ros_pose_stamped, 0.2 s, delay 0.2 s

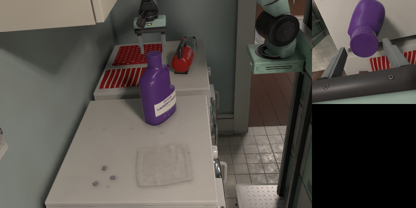R 679 -54 303, 0 0 -100, 100 0 0, 70. Camera 537 1029 779, 12 -83 -55, -99 -7 -11
pose: {position: {x: 0.6787, y: -0.0540, z: 0.3031}, orientation: {x: -0.707, y: -0.708, z: -0.001, w: 0.000}}
gripper: {position: 0.0701}

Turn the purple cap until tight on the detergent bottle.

pose: {position: {x: 0.6794, y: -0.0533, z: 0.3011}, orientation: {x: -0.707, y: -0.707, z: -0.001, w: 0.001}}
gripper: {position: 0.0421}
